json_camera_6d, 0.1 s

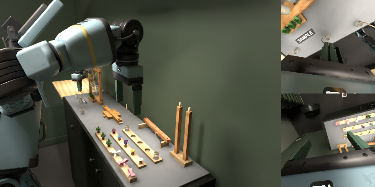R -40 31 649, -1 95 32, -48 -28 83, 110. L -434 -29 1535, 0 95 31, -26 30 -92, 3. Base. Camera 602, 1 -95 -31
{"right": {"position": [-0.040, 0.031, 0.649], "rotation": [-0.876, 0.148, -0.459, -0.482, -0.280, 0.830], "gripper": 0.110}, "left": {"position": [-0.434, -0.029, 1.535], "rotation": [0.964, 0.084, -0.251, -0.265, 0.301, -0.916], "gripper": 0.003}, "base": [0.000, 0.000, 0.000]}

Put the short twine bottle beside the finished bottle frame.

{"right": {"position": [-0.039, 0.031, 0.649], "rotation": [-0.876, 0.147, -0.459, -0.482, -0.280, 0.830], "gripper": 0.110}, "left": {"position": [-0.384, -0.022, 1.521], "rotation": [0.953, 0.094, -0.287, -0.302, 0.298, -0.905], "gripper": 0.000}, "base": [0.000, 0.000, 0.000]}
